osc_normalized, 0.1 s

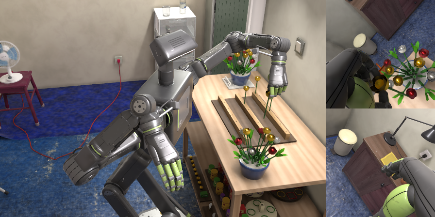R 200 -460 434, -1 0 -100, 82 -57 0, 96, tips 15 -12 123, 21 106 124, 4 106 125, -13 107 122, -28 104 102. L 431 200 391, -7 13 -99, -22 96 14, 15, tips 17 -25 107, 17 -66 108, 6 -44 70, -10 -41 62, -22 -39 56. Base. Camera 472 -1177 1149, -31 79 -53, 93 36 -2

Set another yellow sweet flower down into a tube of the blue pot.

[0.000, 0.000, 0.000, 0.000, 0.000, 0.000, -1.00, 0.000, 0.000, 0.000, 0.000, 0.000, 0.000, 0.000, 0.000, 0.000, 0.000, 0.000, 0.000, 0.000, 0.000, 0.000, 0.020, -0.141, 0.016, 0.018, 0.013, -0.001, 0.71, 0.000, 0.000, 0.000, 0.000, 0.000, 0.000, 0.000, 0.000, 0.006, 0.000, 0.000, 0.007, 0.000, 0.000, 0.000, 0.000, 0.000, 0.000]
